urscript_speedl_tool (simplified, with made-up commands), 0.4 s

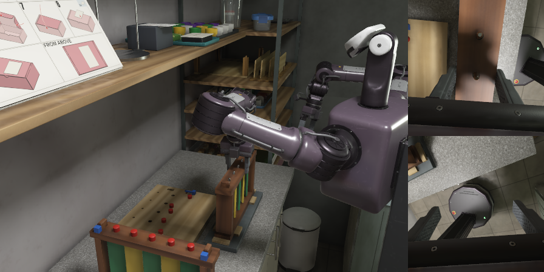R 439 595 1522, -24 95 -17, 59 28 76, 110. L 123 611 1220, 7 98 20, 93 0 -36, 56. Base. Camera 828, 0 37 93, 100 0 0

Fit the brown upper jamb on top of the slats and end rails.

right: speedl(in_tool([0.002, 0.001, 0.001, 0.00, 0.00, 0.00]), a=5)
right: rq_move(0)
left: speedl(in_tool([0.005, -0.002, -0.019, 0.00, 0.00, 0.00]), a=5)
left: rq_move(149)
set_base([0.000, 0.000, 0.000])
